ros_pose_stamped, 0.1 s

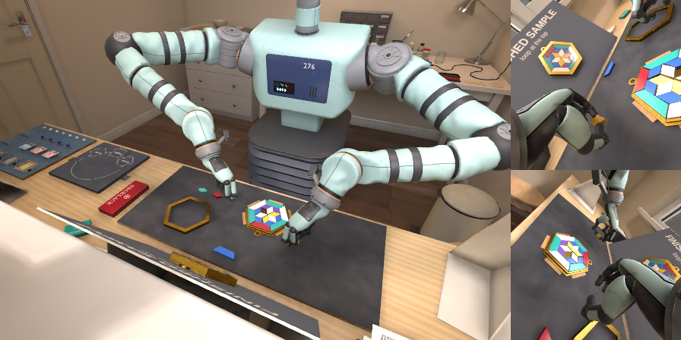R 431 -78 65, 3 3 -100, 51 86 4, 11, tips 14 23 90, 14 56 92, 5 36 62. L 483 135 46, 2 -1 -100, -87 49 -3, 6, tips 14 -26 90, 15 -50 92, 6 -38 52. Base. Camera 891 210 543, -74 -33 -59, -41 91 1
right_pose: {position: {x: 0.4313, y: -0.0779, z: 0.0653}, orientation: {x: 0.265, y: 0.964, z: 0.017, w: 0.010}}
right_gripper: {position: 0.0109}
right_thumb: {thumb_x: 0.0143, thumb_y: 0.0227, thumb_z: 0.0902}
right_index: {index_x: 0.0143, index_y: 0.0563, index_z: 0.0916}
right_middle: {middle_x: 0.0052, middle_y: 0.0362, middle_z: 0.0616}
left_pose: {position: {x: 0.4833, y: 0.1353, z: 0.0457}, orientation: {x: -0.506, y: 0.863, z: -0.012, w: 0.006}}
left_gripper: {position: 0.0060}
left_thumb: {thumb_x: 0.0144, thumb_y: -0.0257, thumb_z: 0.0899}
left_index: {index_x: 0.0150, index_y: -0.0504, index_z: 0.0917}
left_middle: {middle_x: 0.0056, middle_y: -0.0381, middle_z: 0.0524}
base: {forward: 0.0000, left: 0.0000, turn_left: 0.000}

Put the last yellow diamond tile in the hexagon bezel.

right_pose: {position: {x: 0.4503, y: -0.1318, z: 0.0642}, orientation: {x: 0.265, y: 0.964, z: 0.016, w: 0.005}}
right_gripper: {position: 0.0116}
right_thumb: {thumb_x: 0.0143, thumb_y: 0.0220, thumb_z: 0.0902}
right_index: {index_x: 0.0145, index_y: 0.0562, index_z: 0.0917}
right_middle: {middle_x: 0.0052, middle_y: 0.0364, middle_z: 0.0613}
left_pose: {position: {x: 0.4524, y: 0.0930, z: 0.0488}, orientation: {x: -0.578, y: 0.816, z: -0.011, w: 0.007}}
left_gripper: {position: 0.0000}
left_thumb: {thumb_x: 0.0147, thumb_y: -0.0309, thumb_z: 0.0877}
left_index: {index_x: 0.0161, index_y: -0.0445, index_z: 0.0890}
left_middle: {middle_x: 0.0056, middle_y: -0.0381, middle_z: 0.0523}
base: {forward: 0.0001, left: -0.0002, turn_left: 0.000}
